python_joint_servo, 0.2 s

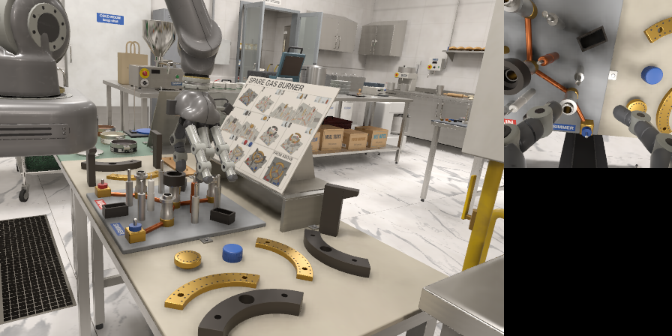R joints -41 20 -30 140 13 30 68, 380 69 158, -4 -3 -100, 14 -99 2, 67, tips 0 -46 175, 30 123 159, 0 44 178, -30 125 157. Torso joints 842. Base. Camera 66 -740 405, 49 83 -27, 87 -49 8
arm.servo_j([-0.714, 0.354, -0.519, 2.446, 0.225, 0.528, 1.189])
arm.gripper.move(0.067)
arm.move_thumb(0.000, -0.046, 0.175)
arm.move_index(0.030, 0.123, 0.159)
arm.move_middle(0.000, 0.044, 0.178)
arm.move_ring(-0.030, 0.125, 0.157)
torso.move(0.842)
base.move(0.000, 0.000, 0.000)

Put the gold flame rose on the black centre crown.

arm.servo_j([-0.682, 0.376, -0.601, 2.450, 0.289, 0.569, 1.254])
arm.gripper.move(0.068)
arm.move_thumb(0.000, -0.047, 0.175)
arm.move_index(0.030, 0.125, 0.156)
arm.move_ring(-0.030, 0.124, 0.157)
